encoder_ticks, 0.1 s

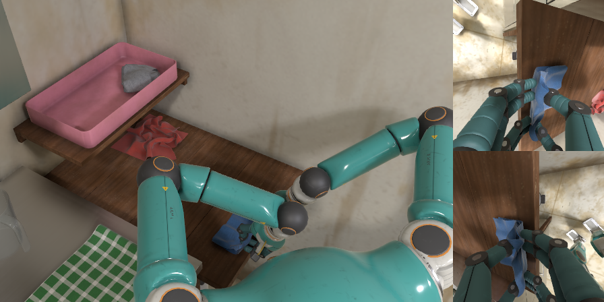R joints 107 64 -103 130 -122 46 60, 423 -82 855, 29 33 -90, -66 -60 -44, 2, tips 0 -23 145, 12 -4 144, -12 -3 144. L joints 108 21 -91 117 -111 97 161, 362 -14 857, 39 22 -89, 66 61 44, 1, tips 0 22 145, 12 5 143, -12 5 144. Torso joints 443. Base. Camera -285 261 1848, 70 -22 -68, -28 -96 2
3263,2777,873,3530,655,2568,2736,2,0,-23,145,12,-4,144,-12,-3,144,3280,2290,1012,3377,787,3149,3881,1,0,22,145,12,5,143,-12,5,144,443,0,0,2048

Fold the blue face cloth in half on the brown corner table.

3343,2746,882,3488,779,2590,2693,0,0,-11,141,12,-10,141,-12,-11,141,3303,2368,1047,3413,813,3139,3835,0,0,11,141,12,10,141,-12,11,141,443,0,0,2048
